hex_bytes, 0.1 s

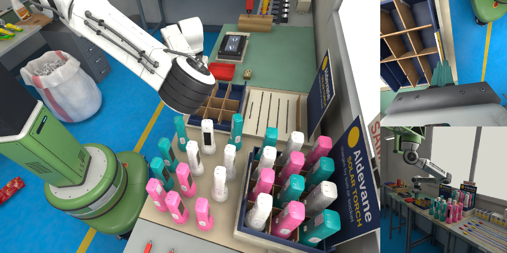R -32 556 669, 0 100 0, -95 0 31, 2. Base. Camera 630, -8 78 62, 99 11 0

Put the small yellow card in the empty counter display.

8047F4808800800800F82800800800
